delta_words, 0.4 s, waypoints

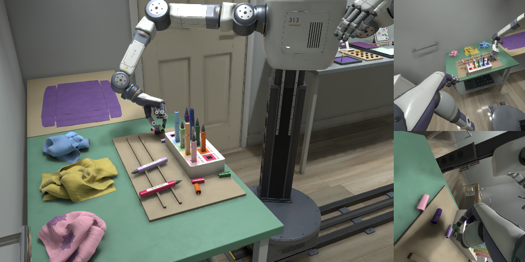R -142 592 1223, 29 82 -50, 92 -9 39, 3, tips 15 33 124, 16 59 125, 7 44 68, -10 41 61, -21 40 55. L 459 203 1066, -14 94 32, 85 -6 53, 96, tips 15 12 123, 21 -106 124, 4 -106 125, -13 -107 122, -28 -104 102. Base. Camera 1456, 0 45 89, 100 0 0

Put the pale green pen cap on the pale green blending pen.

R right 13 up 41 near 26 tipaway 14 cw 10 tipright 5 close 3t501505499i500496499m500500500r500501500l501500500 L right 0 B500500500
